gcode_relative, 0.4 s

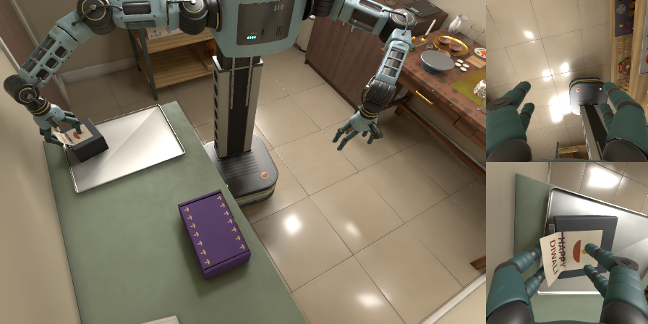R 141 -726 906, -7 16 -98, -38 91 18, 56, tips 18 -38 131, 19 33 131, -19 34 131, -19 -34 131. L 489 223 939, 0 0 -100, -6 -100 0, 105, tips 19 60 132, 19 -60 131, -19 -60 131, -19 60 131. Base. Camera 980 -435 1723, -53 25 -81, 34 94 7

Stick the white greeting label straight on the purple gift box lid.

T1 G91 G1 X-0.2 Y1.5 Z3.9 A0.0 B0.0 C0.0 S55.0
T1 M100 (thumb) 0.0 8.3 -0.2
T1 M100 (index) 0.0 -4.9 0.0
T1 M100 (middle) 0.0 -6.6 0.0
T1 M100 (ring) 0.0 6.5 0.0
T2 G91 G1 X0.0 Y0.0 Z0.0 A0.0 B0.0 C0.0 S104.9
